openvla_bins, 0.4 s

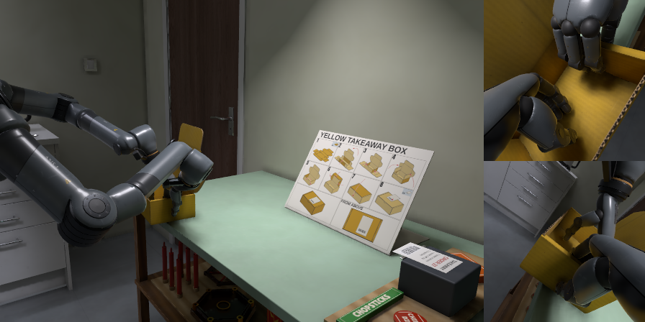R -215 156 1158, -13 92 37, -52 -38 76, 6, tips 17 39 122, 25 62 124, 6 61 124, -14 62 120. L -280 135 1254, -29 94 17, -95 -25 -19, 26, tips 17 -26 124, 25 -68 125, 6 -69 125, -15 -69 121. Base. Camera 1261, 2 -97 -23

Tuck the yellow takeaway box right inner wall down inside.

123 93 128 129 141 128 31 128 122 129 128 131 128 128 132 128 128 132 128 127 128 127 128 128 128 69 128 128 128 128 128 128 128 128 128 128 128 128 128 128 128
